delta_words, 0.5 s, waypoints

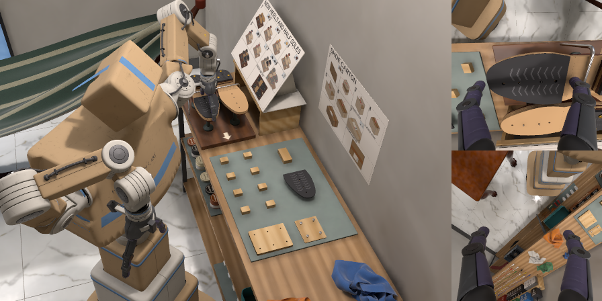R -182 1119 753, 0 100 0, 51 0 86, 126, tips 0 -74 146, 0 74 147. L -52 1465 1686, -1 100 4, -32 -4 95, 126, tips 0 81 142, 0 -81 143. Base. Camera 1619, 1 72 70, 100 -1 0

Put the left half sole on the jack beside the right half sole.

R left 1t500500500i500500500 L right 40 up 24 near 48t500501500i500500500 B500500500
